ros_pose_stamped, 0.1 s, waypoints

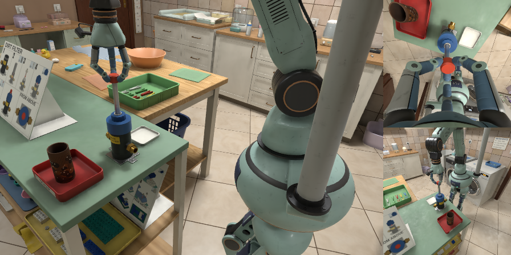R 493 74 1128, -2 0 -100, -47 -88 1, 23, tips 0 -18 146, 17 10 147, -18 11 146. Base. Camera 52 662 1391, 26 -81 -52, -94 -34 5
pose: {position: {x: 0.4929, y: 0.0737, z: 1.1281}, orientation: {x: 0.970, y: -0.241, z: -0.011, w: 0.002}}
gripper: {position: 0.0228}
thumb: {thumb_x: 0.0000, thumb_y: -0.0178, thumb_z: 0.1460}
index: {index_x: 0.0169, index_y: 0.0097, index_z: 0.1465}
middle: {middle_x: -0.0182, middle_y: 0.0105, middle_z: 0.1463}
base: {forward: 0.0000, left: 0.0000, turn_left: 0.000}

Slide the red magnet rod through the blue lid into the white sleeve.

pose: {position: {x: 0.4930, y: 0.0737, z: 1.1226}, orientation: {x: 0.970, y: -0.242, z: -0.007, w: 0.001}}
gripper: {position: 0.0081}
thumb: {thumb_x: 0.0000, thumb_y: -0.0011, thumb_z: 0.1378}
index: {index_x: -0.0055, index_y: -0.0023, index_z: 0.1330}
middle: {middle_x: 0.0033, middle_y: -0.0014, middle_z: 0.1339}
base: {forward: -0.0007, left: -0.0003, turn_left: 0.000}
